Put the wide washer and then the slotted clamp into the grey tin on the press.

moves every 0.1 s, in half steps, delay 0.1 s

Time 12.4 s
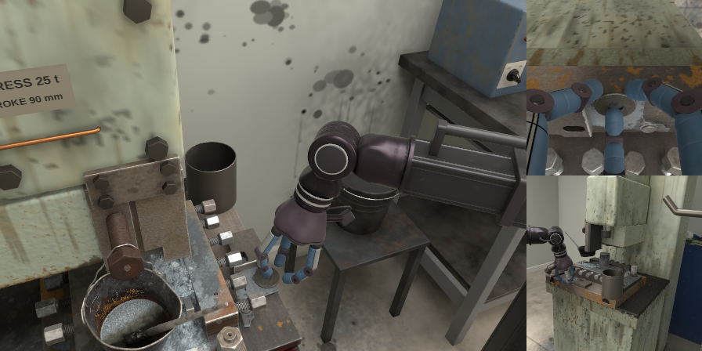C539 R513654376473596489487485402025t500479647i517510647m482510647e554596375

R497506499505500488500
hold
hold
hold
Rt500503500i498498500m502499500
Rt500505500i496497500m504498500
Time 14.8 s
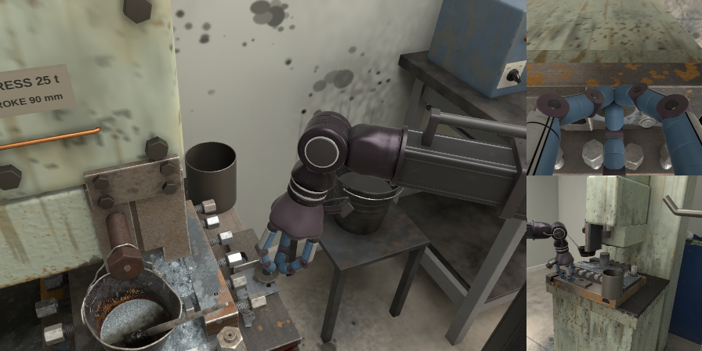C539 R513649376479597492486489402005t500491646i507504645m488507647e550591374

R500430500t500506497i491498496m513491492e504444501
R500430500501500497500t499506497i490497495m514491491e502444499
R500434500t499507496i489497494m516490490e500444500
R500432500t499508496m517490489e500444500
R500432500t499508495i488496493m518489488e500444500
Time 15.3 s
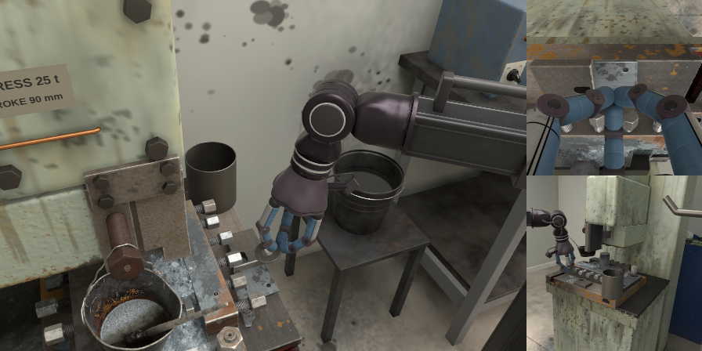C539 R513637376478597492487488402003t500493645i506503645m488507647e550578374

R500432500t499507496m520489486e502444499
R500432500t499507496i489496494m522488485e502444499
R500432500t499507497i489496494m524487484e502444499
R500440500t499507496i488496493m525487482e497444499
R500452500t499507496i487496493m526486481e496452499
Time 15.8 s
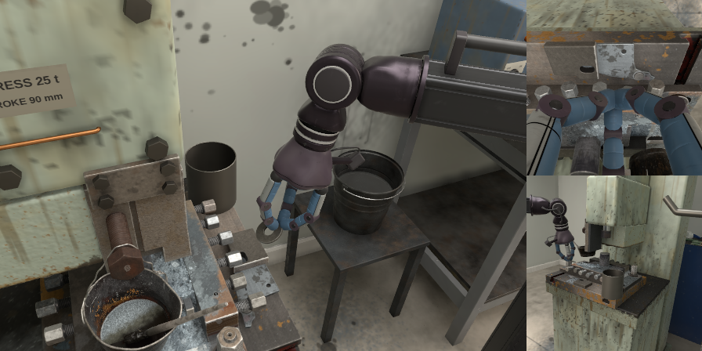C539 R513624376478597492487489402000t500496643i503502643m487506648e550566374

R500470500t499507496i487496492m527486479
Rt499507496i486496492m529485478
Rt498508496i485496491m529485477
Rt498507496m530485476
Rt498507496
Rt498507497i486497492m529485477
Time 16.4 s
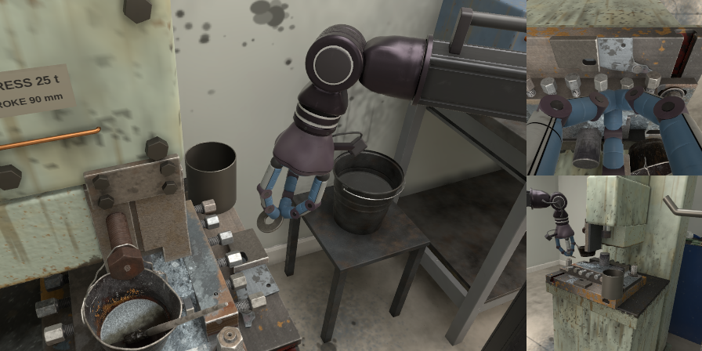C539 R513619376479598492486489402000t500497642i503502643m487506648e550559373

Rt498506497
R490500514t498506497m530485476
R479502534501500496500t498506497
R459504563504500492500t498506497m530486476
R445506586505500488500t498505497
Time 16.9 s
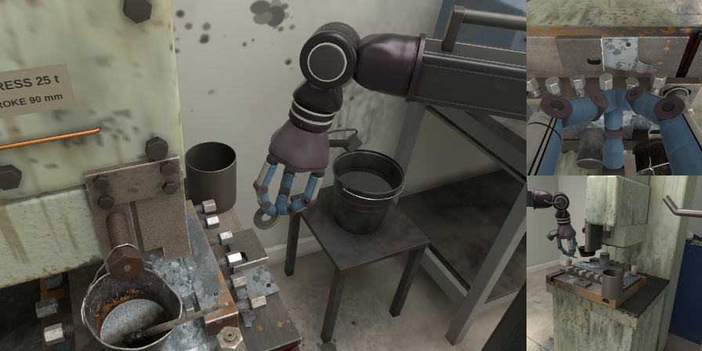C539 R511619379481598492486490402000t500497643i503502643m487506648e548559375

R432504599505500488500t498505497i486498492
R430504606505500488500t498505498i487498493
R429504608505500488500t498505498m531485475
R430504606505500488500t497505498
R430502606507500487500t497505497i487499493
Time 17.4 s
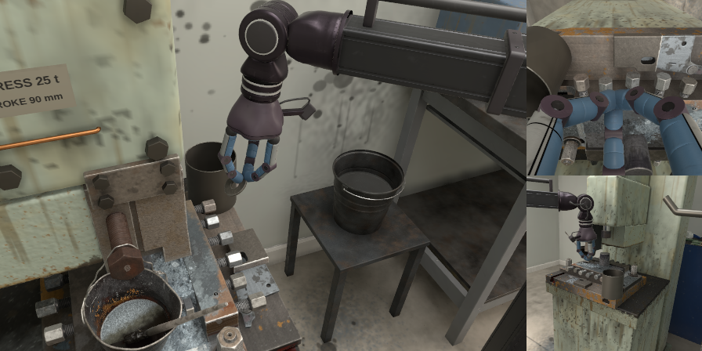C539 R497620401490599496486494401000t500497643i503502643m487507648e529559392

R432502605507500487500t497504497m530486475
R437500595505500490500t497504498i487499494
R448500581503502491500t497504498m531485475
R460500559504500492500t497504498i487500494m531485474
R471500542t497504498m531485475
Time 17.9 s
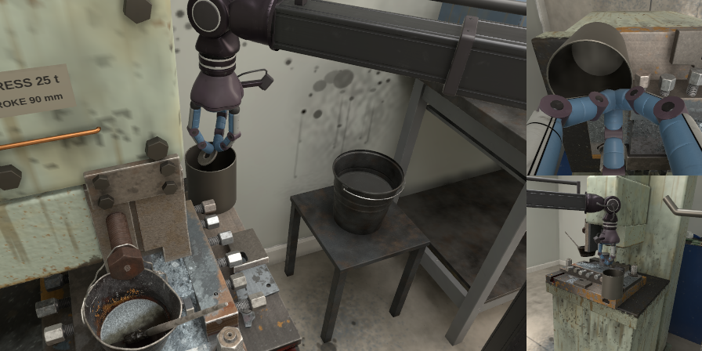C539 R483621423499600499485499401000t500497643i503502643m487506648e506559413

R483500526t497504498
Rt498504498
Rt498504498
Rt498504498i487501494
Rt498504498
Rt498504498
R500508500t498504498e498508501
R500524500t498504498e498524501
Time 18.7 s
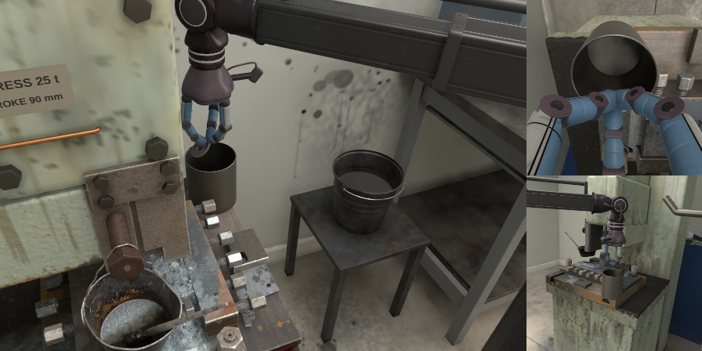C539 R481621426499600500485500401000t500497643i503502643m487506648e504559415

R500544500t498504498e498542501
R500558500t498504498e498552501
R500562500t498504498e498556501
R500556500t498504498e498556501
R500542500t498504498e498544501
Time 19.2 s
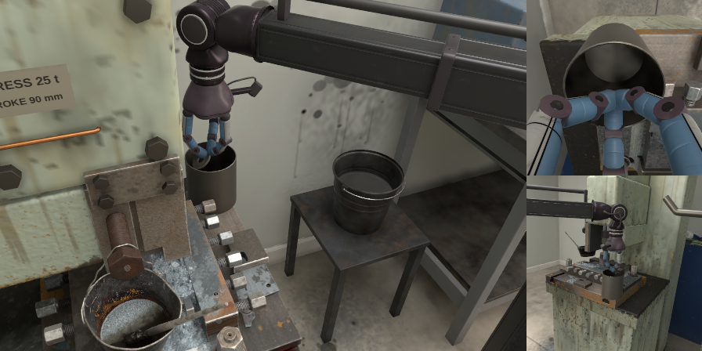C539 R481629426499600500485500401000t500497643i503502643m487506648e504568415

Rt498504498
Rt498504498
Rt498504498
Rt498504498
Rt498504498
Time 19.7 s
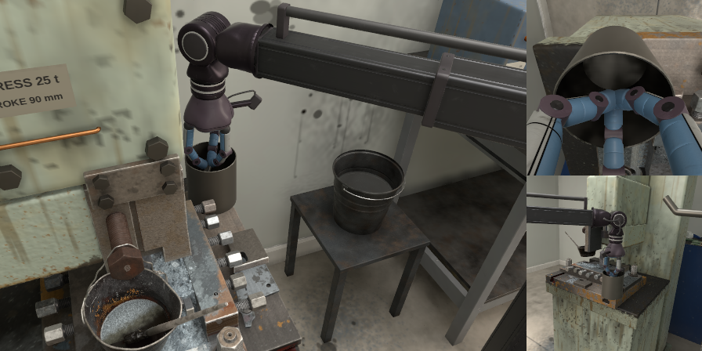C539 R481634426499600500485500401000t500497643i503502643m487506648e504573415

Rt498504498
Rt499502499i493499497m520491487
Rt500501500i499500500m504498499
Rt500499500i501500500m499500500
Rt500498500i501501500m499501500
Rt500498500i502501500m498501499
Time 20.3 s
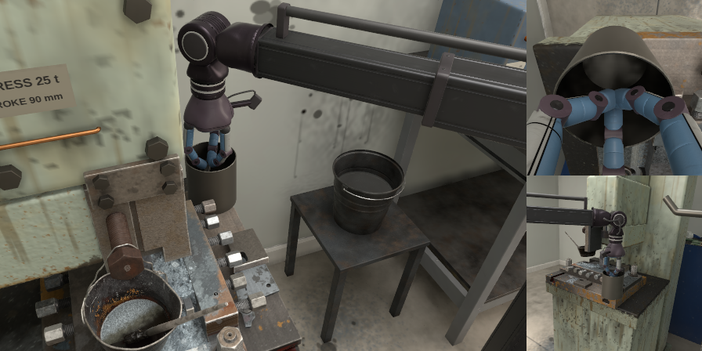C539 R481634426499600500485500401001t500495643i504503644m486507648e504573415

Rt500495501i505502500
Rt500493502i506503501m500501499
Rt500493502i506502501
Rt500495502i504502502
Ri503501501
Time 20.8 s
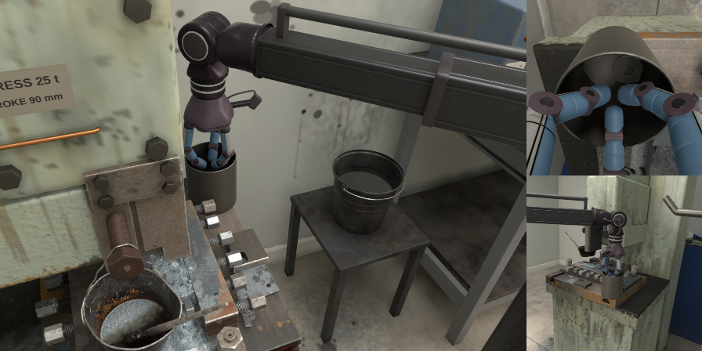C539 R481634426499600500485500401012t500487645i511507645m486508647e504573415

Ri502501501m501500500
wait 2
R500498500t500499500
R500486500e498486501
R500468500e498468501
R500450500e498454501
R502444499e498446501
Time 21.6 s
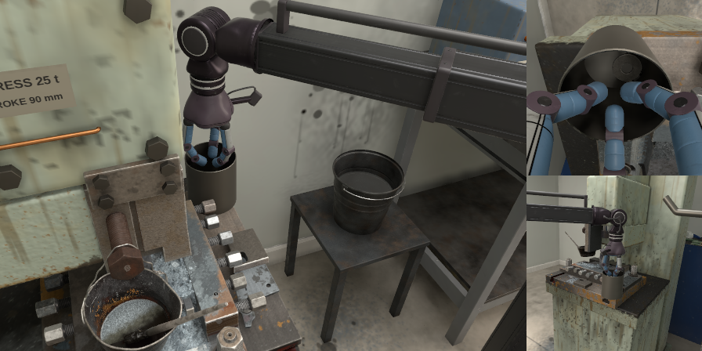C539 R480631426499600500485500401015t500484646i513508646m486508647e504571415

R502452499e498452501
R500468500e498468501
hold
hold
hold
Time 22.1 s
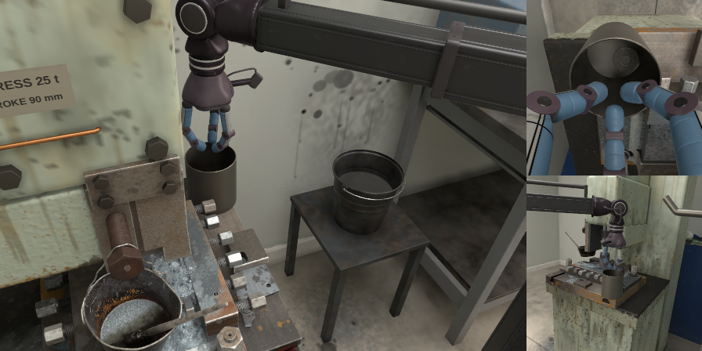C539 R480624426499600500485500401015t500484646i513508646m486508647e504562415

hold
R512500490497510503500t500499500i502501500m499500500
R525500480496520508500t500493500i506504500m494503500
R543498464492536513500t500488500i511506500m489506500
R557496453491544518500t500484500i514508500m486508500
R563496447488552521500t500482500i516509500m484509500
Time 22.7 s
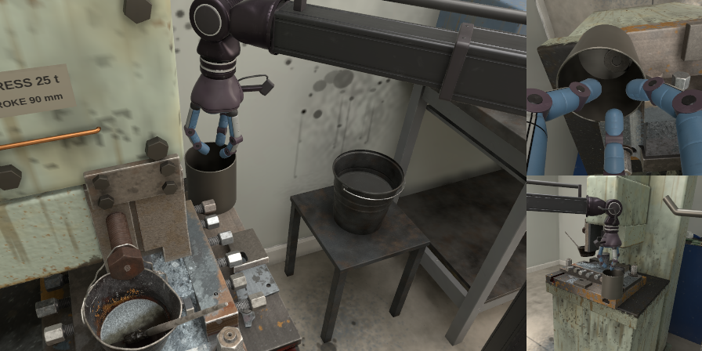C539 R486624421493600497469495405036t500473647i522513646m478513647e513562412

R567494446485554519500t500482500i517509500m483510500
R566492444481554521500t500482500i517510500m483510500
R566488444479552519500t500482500i517510500m483510500
R564486444479552519500t500482500i517510500m484510500
R565484446476550518500t500485500i514508500m486508500
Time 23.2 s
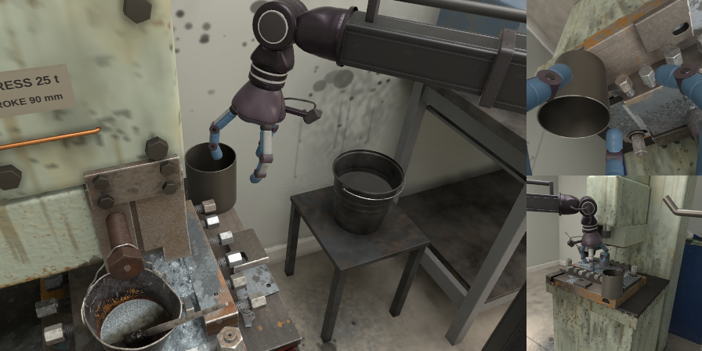C539 R499622410477597491439479424088t500448647i544526647m456526647e533562406

R565484446474550518500
R563482447474548517500
R557482453475542514500m498501499
R544484461478534511500
R533488473482526510500
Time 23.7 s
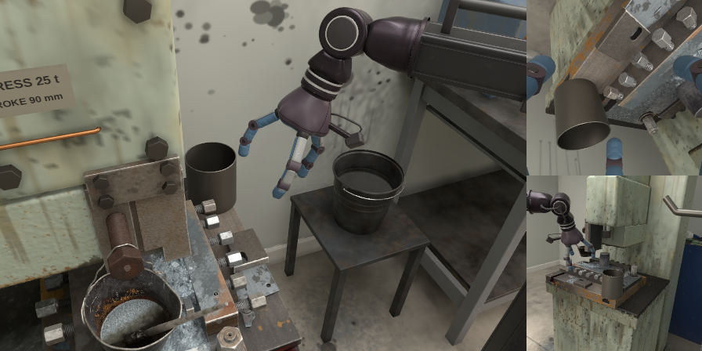C539 R512618399461591485421459455113t500436647i555532647m444532647e556562397

R523490480487518506500
R515494487493510504500
hold
hold
hold
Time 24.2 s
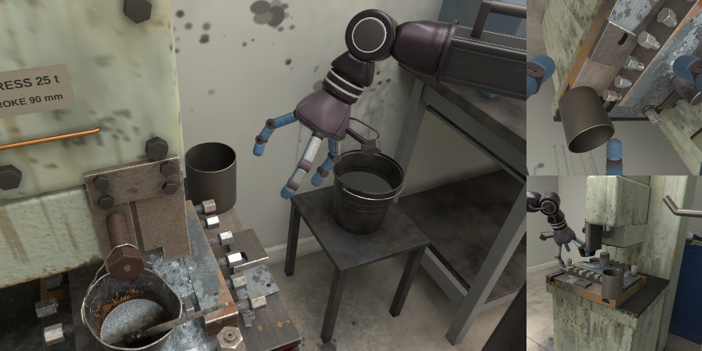C539 R516616395456588483418453467113t500436647i555532647m444532646e565562395

R500502500
R500508500
R500520500e501520502
R500534500e501534502
R500548500e498546501
R500562500e494554500
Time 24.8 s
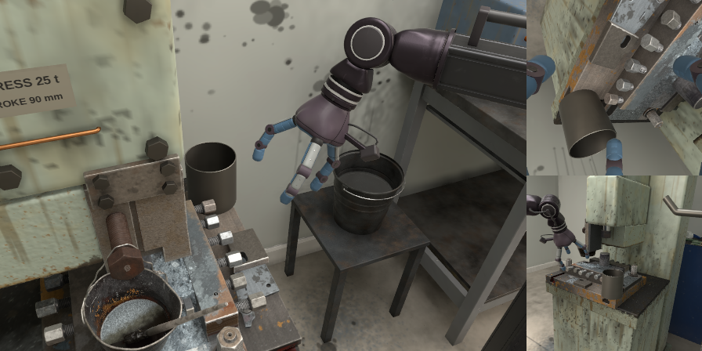C539 R516620395456588482418453467113t500436647i555532647m444532646e565565395

R500570500e491556499
R500568500e494556500
R500566500e496556499
R500566500e498556501
R500564500e498556501
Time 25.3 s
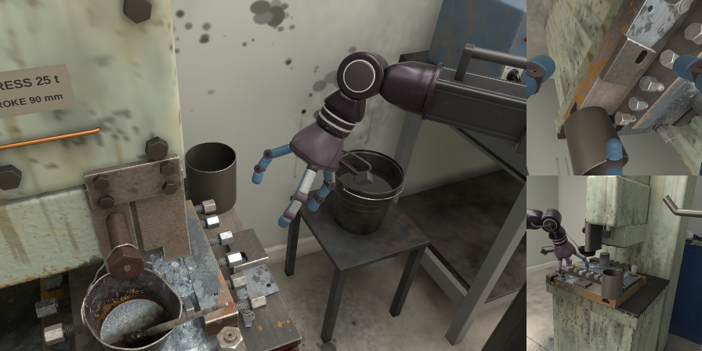C539 R516633395457589483418454467113t500436647i555532647m444532646e564577394

R500566500e498556501
R500564500e498556501
R500566500e498556501
R500564500e500556500
R500562500e500556500
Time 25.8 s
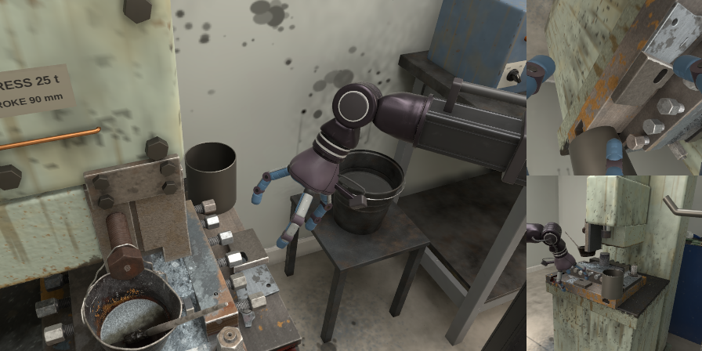C539 R516647395457589483418454467113t500436647i555532647m444532646e564592394

R500556500e503556501
R500546500e505550503
R500528500e504532501
hold
hold
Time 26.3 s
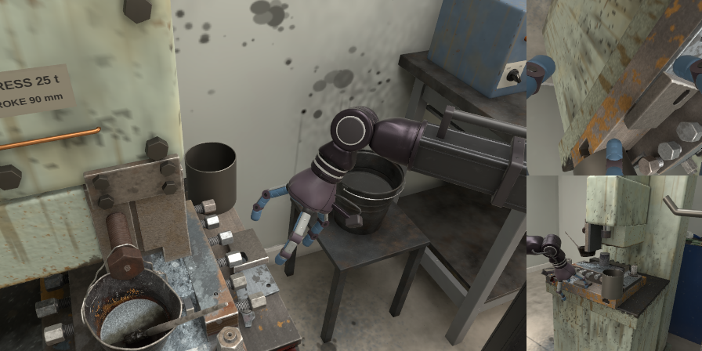C539 R516655395456588482418453467113t500436647i555532647m444532646e565601395

R499500498
R490502495499500498500
R481504491501500497500
R471506488503500495500
R469506489502500493500
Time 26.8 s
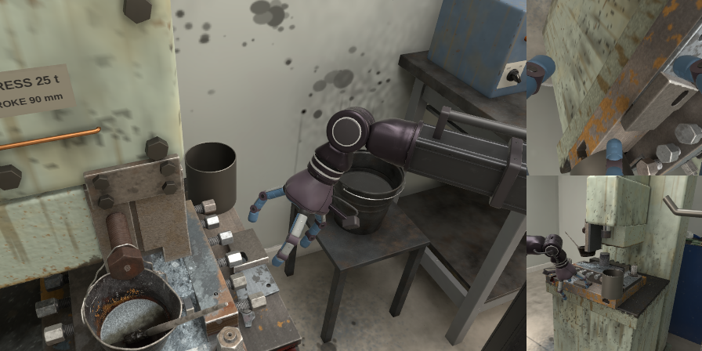C539 R514656394457589483418454467113t500436647i555532647m444532646e563601394

R472506490502500493500
R476506491502500493500
R483506493503500495500
R490504495503500495500
R496502499
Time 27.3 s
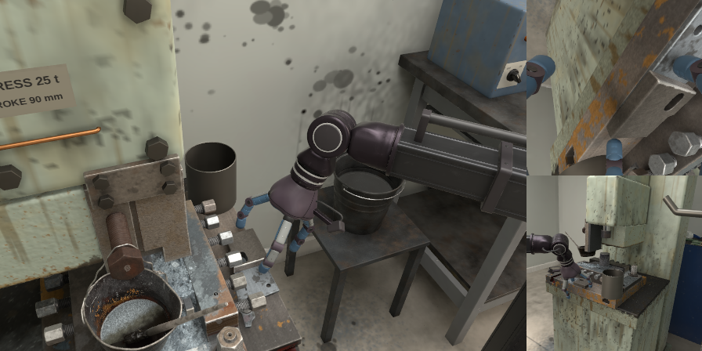C539 R508657392461591484416458466113t500436647i555532647m444532646e555601392

hold
hold
Rt500504500i498499500m503498500
Rt500510500i493496500m508495500
Rt500512500i490494500m511494500
Ri490494500m511494500
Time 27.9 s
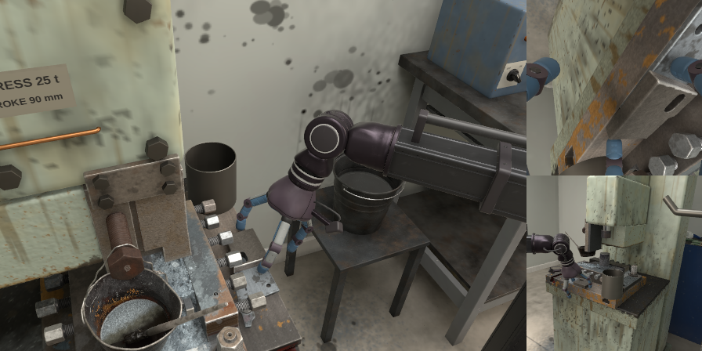C539 R508657392462591485415459466102t500442647i552530647m449530646e554601391

Rt500505500i490494500m511494500
Rt500503500i490494500m505497500
Rt500504500i500499500m499500500
R500500500t500506500m499501500
Rt500504500i501500500
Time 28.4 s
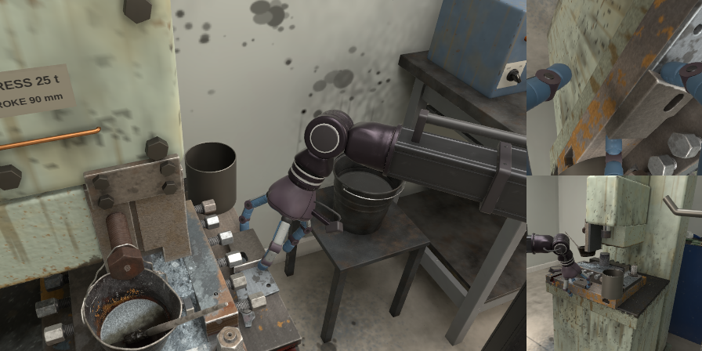C539 R508657392462591485415459466088t500451647i546527647m455526646e554601391

Rt500501500i499500500m501500500
Rt500503499i493496500m507496500
Rt500510498i484491498m516491498
Rt500516497i476486496m524487496
Rt500514497i475486496m524487495
Rt500507499i477488497m522490496
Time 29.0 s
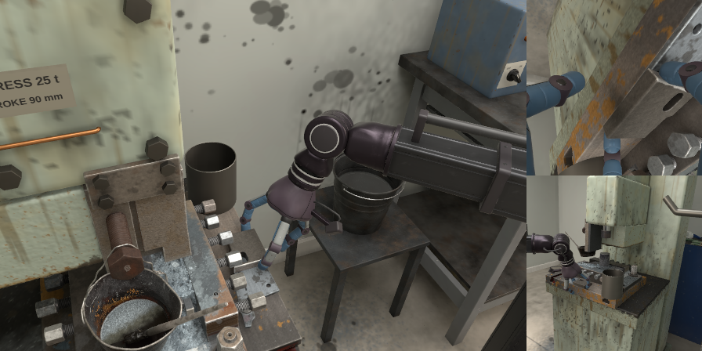C539 R508657392462591484416459466073t500466644i546525646m457521646e554601391

Rt500488503i491497501m505502501
Ri489497500m505502501
Rt500489502i488497500m506503501
Ri486495500m508502500
Ri485494500m510501500
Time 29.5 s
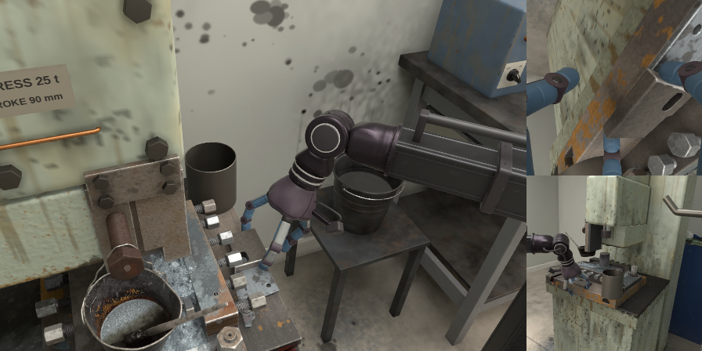C539 R508657392461591484416458466081t500457647i546525647m456522647e555601391

Ri483494499m511501499
Ri482493499m512500499
Ri481493498m513499498
R498498501i479492498m514498498
R499490503i478491497m516498498e497488497
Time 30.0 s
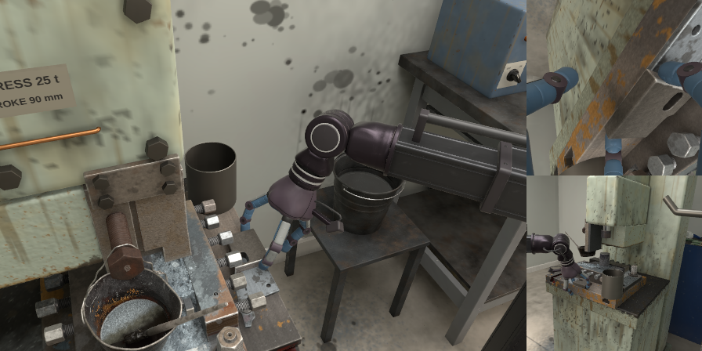C539 R508657392462591484416458466081t500456647i545525647m456524647e554601392

R499476503i477491497m517498498e497474497
R501460502i477492496m518498497e499460498
R500446500i476494496m520498497e502450499
R499434498i476495495m521497496e506444500
R500428500m523497496e509444501
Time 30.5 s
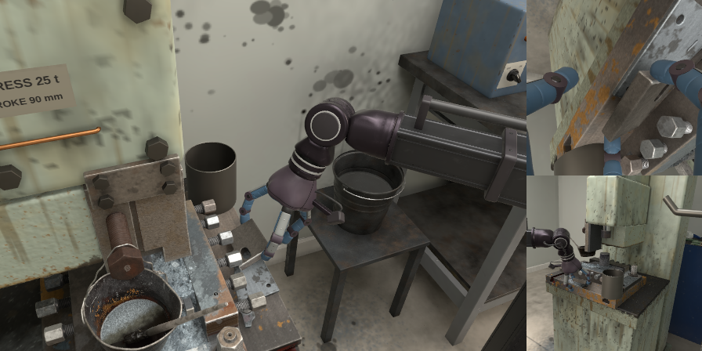C539 R508650392462591485415459466078t500456647i543518647m455524647e554595391

R502432499m524496496e509444501
R502432499i476498495m526496496e507444502
R502434499i475499495m527496495e503444501
R502432499i475500495m528496495e504444501
R502432499i474501494m529495494e504444501
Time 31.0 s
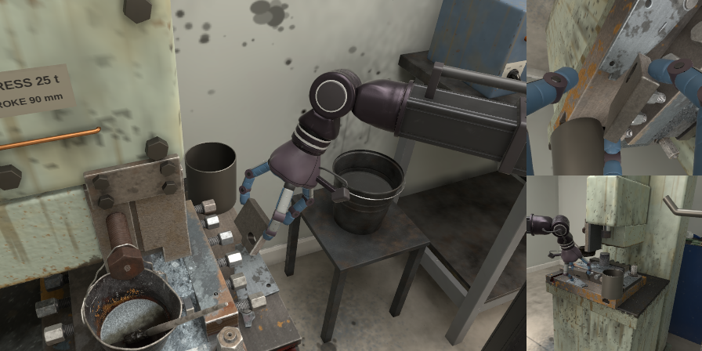C539 R508637392461591484416458466078t500456647i543516647m455524647e555583391

R500434500m530495494e503444501
R500432500i473502494m532495493e503444501
R500434500i472502494m533495493e503444501
R502434499i471503493m533494492e503444501
R502432499i470503493m534494492e504444501
